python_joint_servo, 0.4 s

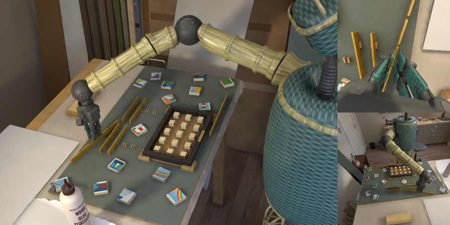R joints 105 12 54 66 -61 -69 -33, 921 -15 986, -1 -1 -100, 97 -23 0, 12. Torso joints 714. Base. Camera 86 961 2073, 34 -70 -63, -92 -38 -8
arm.servo_j([1.839, 0.211, 0.948, 1.152, -1.069, -1.203, -0.577])
arm.gripper.move(0.012)
torso.move(0.714)
base.move(0.000, 0.000, 0.000)

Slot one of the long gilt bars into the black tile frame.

arm.servo_j([1.817, 0.200, 0.934, 1.140, -1.072, -1.178, -0.577])
